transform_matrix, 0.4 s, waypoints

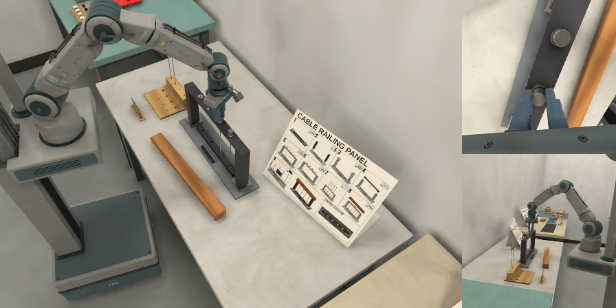R 609 -139 244, 0 0 -100, -79 -61 0, 16. Base. Camera 350 -1079 1220, 19 60 -77, 95 -31 0
matrix: 0.607 -0.794 0.002 0.609 -0.794 -0.607 -0.001 -0.139 0.002 -0.001 -1.000 0.244; gripper: 0.016
base: 0.000 0.000 0.000

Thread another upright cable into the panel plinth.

matrix: -0.208 -0.978 0.001 0.609 -0.978 0.208 -0.002 -0.139 0.002 -0.001 -1.000 0.244; gripper: 0.007
